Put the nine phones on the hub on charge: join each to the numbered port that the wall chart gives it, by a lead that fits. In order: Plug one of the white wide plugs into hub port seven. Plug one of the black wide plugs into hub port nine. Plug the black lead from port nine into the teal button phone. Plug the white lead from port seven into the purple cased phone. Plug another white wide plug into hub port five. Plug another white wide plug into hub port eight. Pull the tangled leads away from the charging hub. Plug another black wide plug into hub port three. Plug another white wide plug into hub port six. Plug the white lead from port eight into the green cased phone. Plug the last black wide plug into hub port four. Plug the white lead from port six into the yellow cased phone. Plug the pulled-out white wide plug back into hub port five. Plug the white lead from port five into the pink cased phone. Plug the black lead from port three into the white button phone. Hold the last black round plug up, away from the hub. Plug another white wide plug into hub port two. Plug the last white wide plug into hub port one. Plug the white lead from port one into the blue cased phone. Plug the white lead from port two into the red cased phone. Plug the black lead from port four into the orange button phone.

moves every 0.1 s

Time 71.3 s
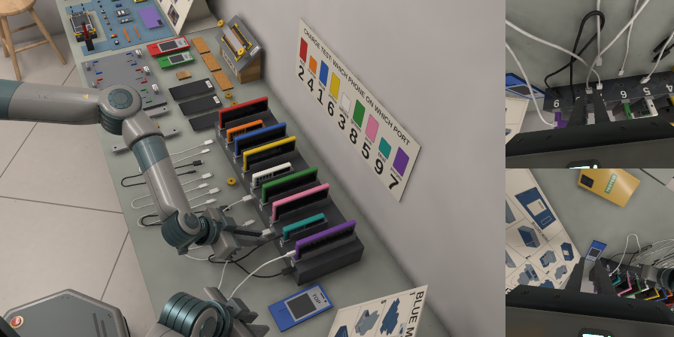C549 R502730349541585533438500578025e423669258 L507766421569565531459500591014e417694469

L512508477
L507511486
L504511494
hold
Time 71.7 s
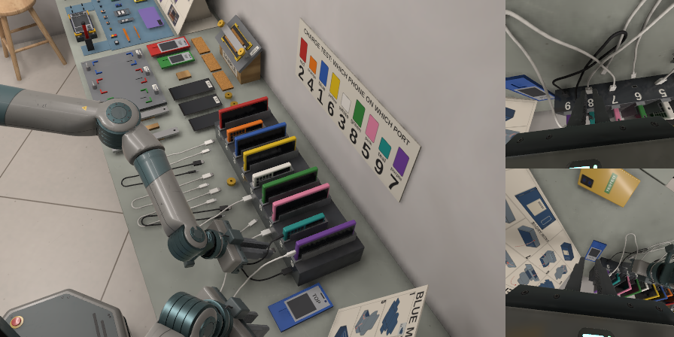C549 R502730349541585533438500578025e423669259 L510770415570565530460500592014e417697461

L500503500
hold
hold
hold
L502500501
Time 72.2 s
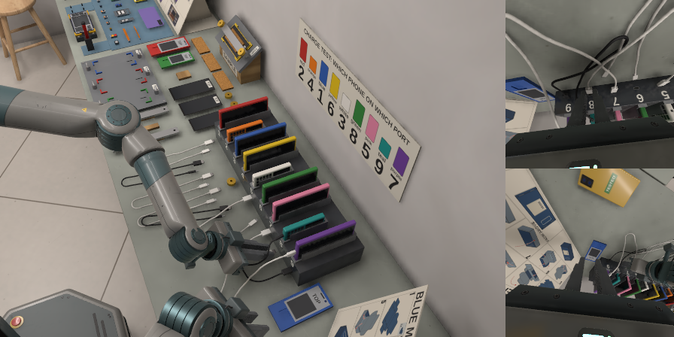C549 R502730349541585533438500578025e423669259 L511771415570565530460500592014e417697460

L505501502
L506501502
L505500502
L504499502
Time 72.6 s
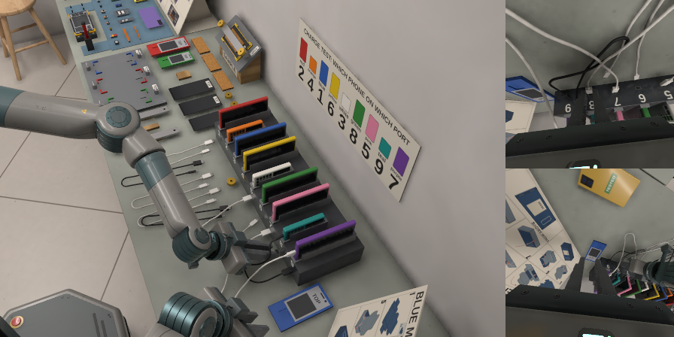C549 R502730349541585533438500578025e423669259 L513771416570565530460500592014e417698459

L504499503
L504499503
L504499503
L504499503
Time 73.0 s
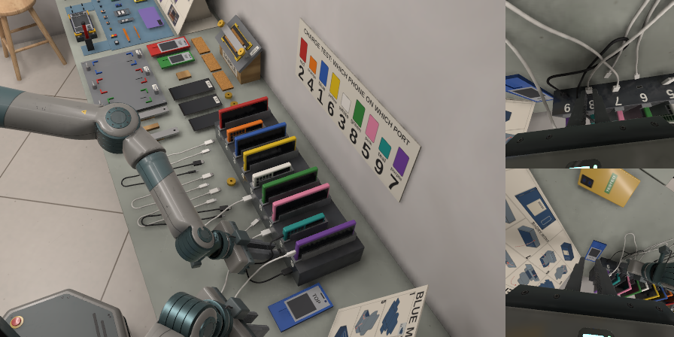C549 R502730349541585533438500578025e423669259 L514772416570565530461500592014e417698459

L505498503
L505498504
hold
hold
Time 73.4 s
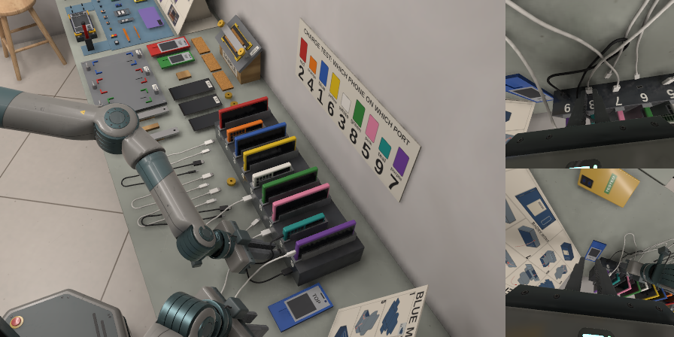C549 R502730349541585533438500578025e423669259 L514772416569566530461500592014e417698458

L499499501
L494499499
L491499498
L490499498
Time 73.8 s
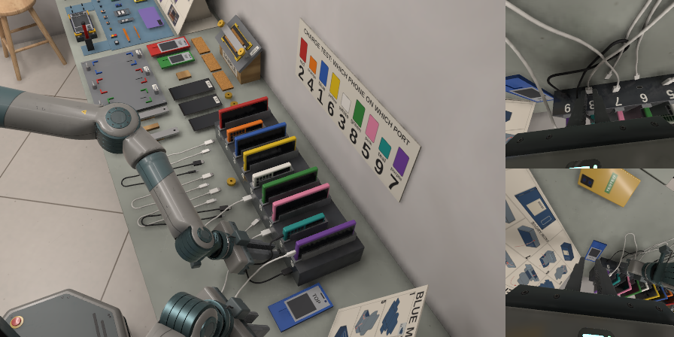C549 R503730349541585533438500578025e423669259 L514772416570565530461500592014e417698459

L492498498
hold
hold
hold
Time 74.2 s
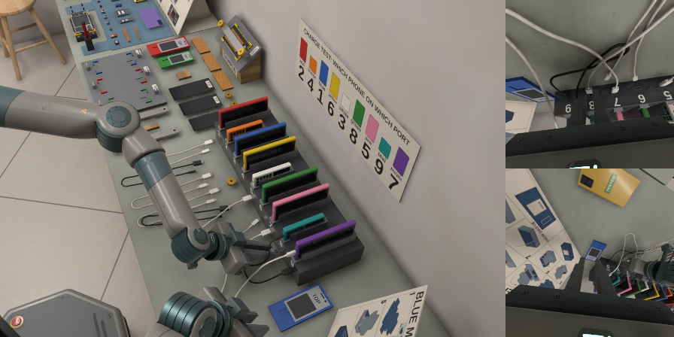C549 R502730349541585533438500578025e423669258 L512772415570565530460500592014e417698460

L499499500
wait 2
L499498501
L500498501500500499500
L502498502
L503498503
L504498503
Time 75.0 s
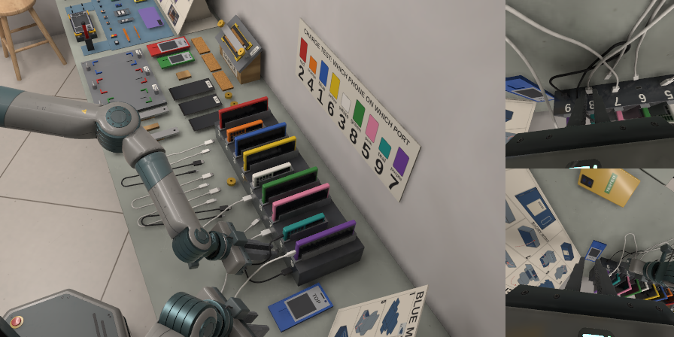C549 R502730349541585533438500578025e423669259 L513771416570564530460500592014e417698459

L504498503
L504498503
L504499503
L504499503
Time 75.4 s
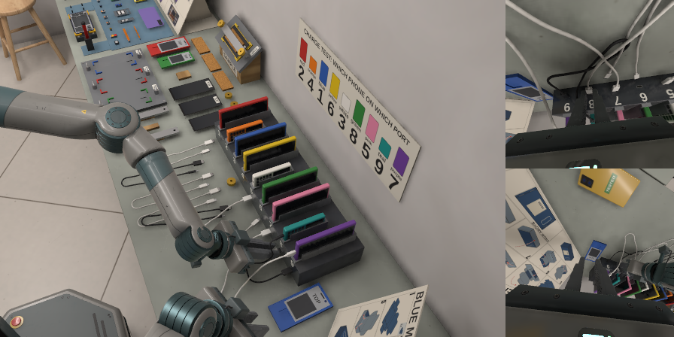C549 R502730349541585533438500578025e423669259 L514771416570564530460500592014e417698459

L505499503
hold
hold
hold
L500499502
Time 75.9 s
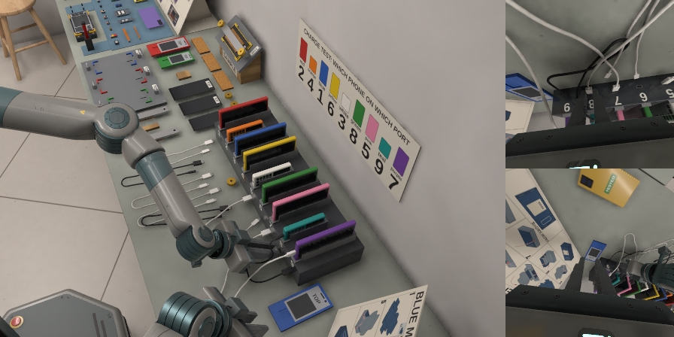C549 R502730349541585533438500578025e423669259 L514771416570565530460500592014e417698458

L496499501
L495499500
L495499500
L497499500
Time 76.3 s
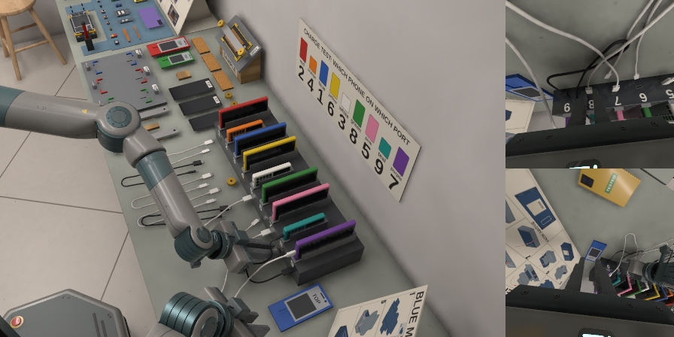C549 R503730349541585533438500578025e423669259 L514771416571564530461500592014e417698459

L500499501
L502499502
L503499503
L504499503
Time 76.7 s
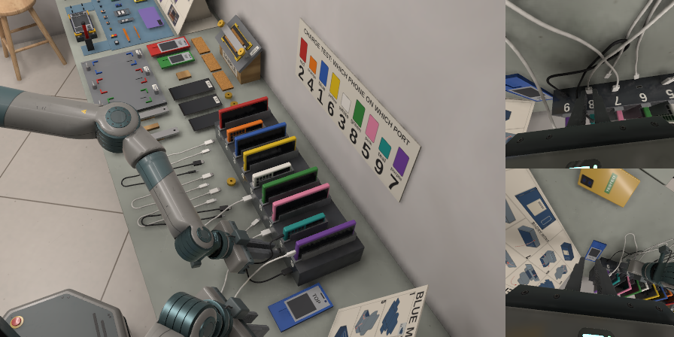C549 R502730349541585533438500578025e423669258 L514771417570564530461500592014e417698459

L504499504
L504499503
hold
hold
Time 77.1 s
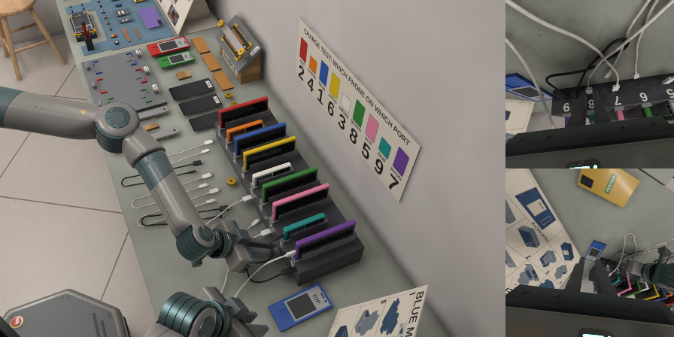C549 R502730349541585533438500578025e423669259 L515771417570565530460500592014e417698459

hold
L505499504
L507499505
L508499505
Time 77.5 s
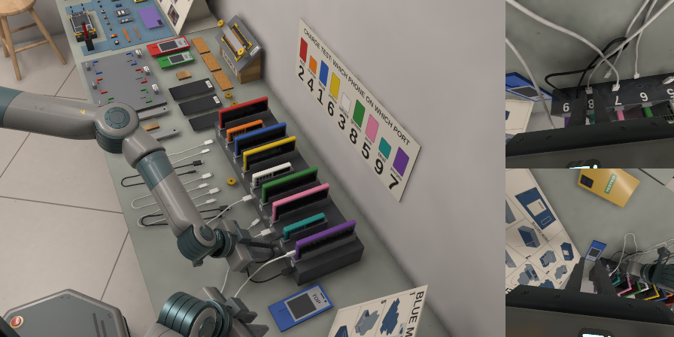C549 R502730349541585533438500578025e423669259 L515771417570565530460500592014e417698458

L508499505
L508499505
hold
L503499503
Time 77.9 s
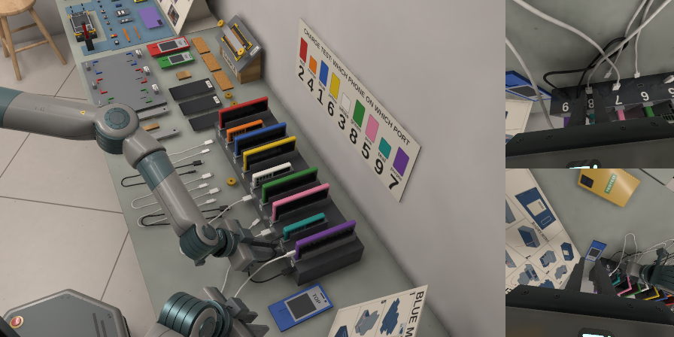C549 R502730349541585533438500578025e423669259 L516771417570565530460500592014e417698458

L499499501
L498499500
L497499500
hold
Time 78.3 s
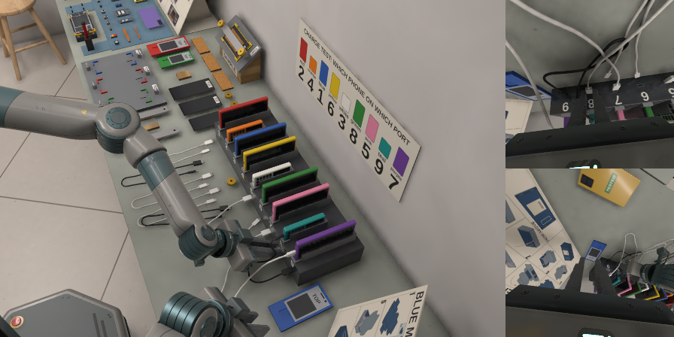C549 R503730349541585533438500578025e423669259 L516771417571564530460500592014e417698458

L497499500
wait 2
L498499500
L498499500500499501511
hold
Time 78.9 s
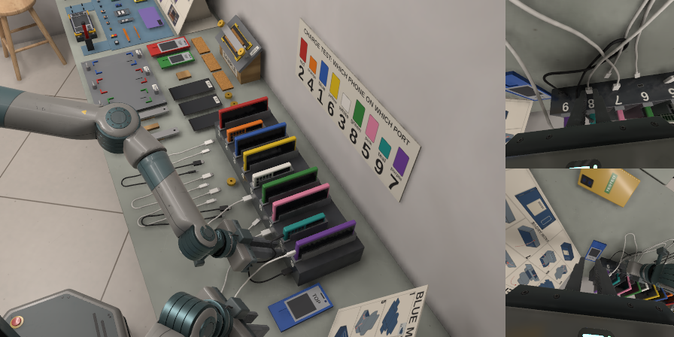C549 R502730349541585533438500578025e423669258 L516771417570564530460500592025e417698458

hold
L499499501500500500500
L499498501
L492493499
L484486498
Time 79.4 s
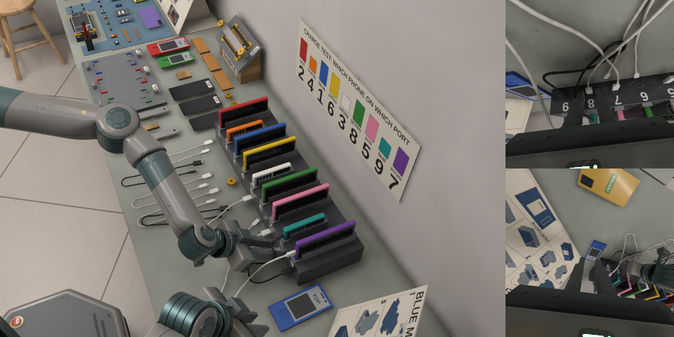C549 R502730349541585533438500578025e423669259 L515771417570564530460500592025e417697459

L474480503e501490522
L467475509500501500495e500488533
L465474514499503503500e499482541
L467475515498506506500e497480544
